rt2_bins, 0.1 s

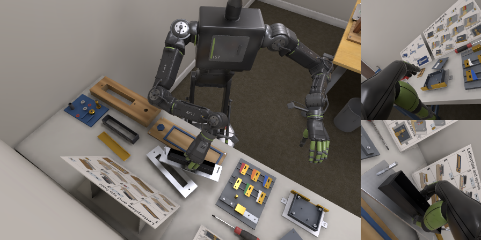R 559 -146 113, -10 -34 -94, 95 -30 1, 34, tips 16 25 124, 24 74 125, 6 74 125, -10 43 56, -22 42 51. L 512 339 153, 50 -3 -86, -86 8 -50, 96, tips 15 12 123, 21 -106 124, 4 -106 125, -13 -107 122, -28 -104 102. Base. Camera 961 -200 1007, -56 0 -83, -4 100 3

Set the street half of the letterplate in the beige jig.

0 128 128 128 128 128 128 204 128 128 128 128 128 128 128 128 128 128 128 128 128 128 128 128 129 128 128 128 128 0 128 128 128 128 128 128 128 128 128 128 128 128 128 128 128 114 145 121
